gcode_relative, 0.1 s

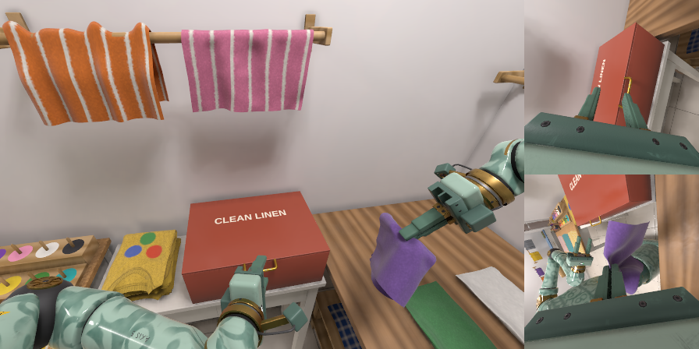R 436 -275 336, -11 71 -70, 10 -69 -72, 3. L 427 1 229, 88 -22 -41, -44 -7 -90, 40. Base. Head 0 34. Camera 158 0 662, 82 0 -57, 0 -100 0

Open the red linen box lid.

T1 G91 G1 X0.0 Y0.0 Z0.0 A0.0 B0.0 C0.0 S0.6
T2 G91 G1 X0.2 Y-0.1 Z-0.7
